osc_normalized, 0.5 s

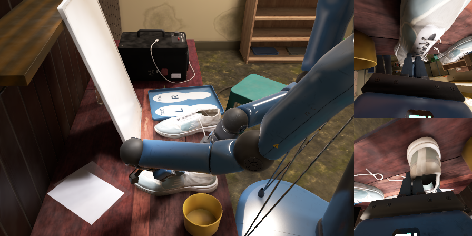R 396 15 58, 42 6 -91, -12 99 1, 8. L 456 83 87, -43 -53 -73, 50 -81 30, 10. Base. Camera 293 772 825, 19 -78 -60, -97 -25 1

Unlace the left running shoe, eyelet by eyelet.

[0.000, 0.000, 0.000, 0.000, 0.000, 0.000, 1.00, -0.001, -0.018, 0.030, 0.007, -0.016, 0.012, 1.00, 0.000, 0.000, 0.000]
